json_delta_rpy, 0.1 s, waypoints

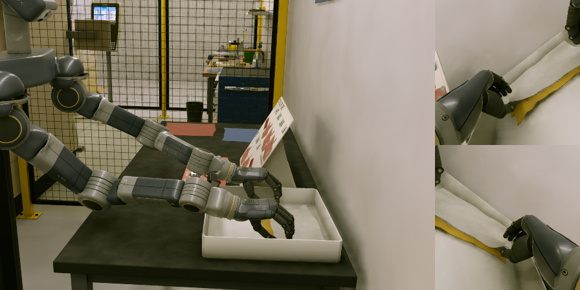R 736 -174 41, 56 3 -83, 82 5 56, 22, tips 15 29 124, 21 65 125, 4 65 125, -13 66 122, -27 68 110. L 726 37 41, 56 -2 -83, -83 3 -56, 23, tips 15 -28 124, 21 -65 126, 4 -66 125, -13 -66 122, -28 -68 109. Base. Camera 617 -1198 554, -4 96 -27, 100 5 2

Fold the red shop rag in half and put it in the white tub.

{"right": {"position": {"x": -18.5, "y": 0.1, "z": 2.4}, "thumb": {"thumb_x": -0.1, "thumb_y": 0.1, "thumb_z": 0.0}, "index": {"index_x": 0.0, "index_y": -0.1, "index_z": 0.0}, "middle": {"middle_x": 0.0, "middle_y": -0.2, "middle_z": -0.2}, "ring": {"ring_x": 0.1, "ring_y": -0.8, "ring_z": 0.0}, "little": {"little_x": -0.3, "little_y": -0.3, "little_z": -0.1}}, "left": {"position": {"x": -18.4, "y": 0.2, "z": 2.5}, "rotation": {"roll": 0.1, "pitch": 0.0, "yaw": 0.0}, "grip": 0.25, "thumb": {"thumb_x": -0.1, "thumb_y": 0.6, "thumb_z": -0.5}, "index": {"index_x": 0.1, "index_y": -0.3, "index_z": -0.1}, "middle": {"middle_x": 0.0, "middle_y": -0.5, "middle_z": -0.3}, "ring": {"ring_x": 0.0, "ring_y": 0.4, "ring_z": 0.4}, "little": {"little_x": -0.5, "little_y": 0.7, "little_z": 0.7}}, "base": {"forward": -0.4, "left": 0.1, "turn_left": 0.0}}
